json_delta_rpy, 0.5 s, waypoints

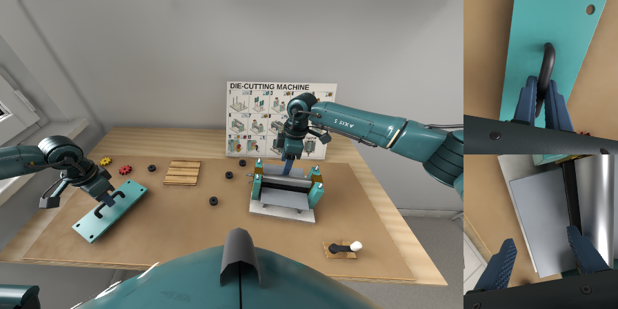R 509 -165 98, -10 2 -99, -98 14 10, 62. L 371 392 63, 0 1 -100, 45 89 1, 11. Base. Camera 111 4 539, 71 2 -71, 3 -100 0

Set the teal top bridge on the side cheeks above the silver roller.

{"right": {"position": {"x": 48.3, "y": -113.0, "z": 18.7}, "rotation": {"roll": 0.1, "pitch": 0.1, "yaw": 0.0}}, "left": {"position": {"x": 18.6, "y": -118.5, "z": 76.6}, "rotation": {"roll": -0.3, "pitch": 0.0, "yaw": -17.1}, "grip": 0.00}}
